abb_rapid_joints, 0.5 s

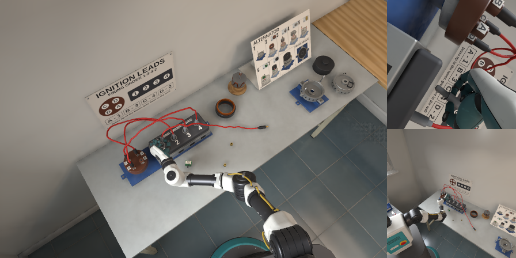R joints -2 48 61 -46 -55 27, 316 -774 144, -41 -90 -14, 91 -42 1, 3, tips 19 33 106, 19 58 108, 7 45 62, -10 43 56, -22 42 51. Torso joints 450. Base. Camera 294 -216 1374, -10 -42 -90, -97 24 -1
MoveAbsJ [-2.4,47.5,61.3,-45.7,-55.3,27.0], vmax, fine, tool0;
g_MoveTo 3.4;
Set_thumb [18.6,33.0,106.4];
Set_index [19.1,57.8,107.7];
Set_middle [6.7,45.1,62.4];
Set_ring [-10.4,43.2,56.0];
Set_little [-21.9,41.5,51.1];
Set_torso [450.0];
Set_base [0.0,0.0,0.0];

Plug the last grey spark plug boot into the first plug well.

MoveAbsJ [-1.1,46.1,58.6,-48.3,-54.0,28.5], vmax, fine, tool0;
g_MoveTo 0.0;
Set_thumb [19.9,50.7,96.8];
Set_index [22.0,39.8,95.8];
Set_ring [-10.8,42.7,55.5];
Set_little [-21.4,41.5,51.0];
